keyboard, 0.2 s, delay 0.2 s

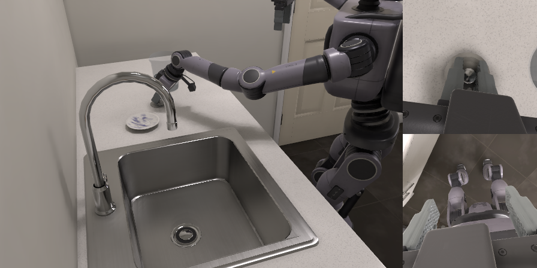R 296 366 1336, 0 100 0, 47 0 88, 94. L -188 614 1227, -52 83 21, 36 -1 93, 19. Camera 1549, -1 54 84, 100 3 0

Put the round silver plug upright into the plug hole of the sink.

L> d8 r22 s30 q2 x19
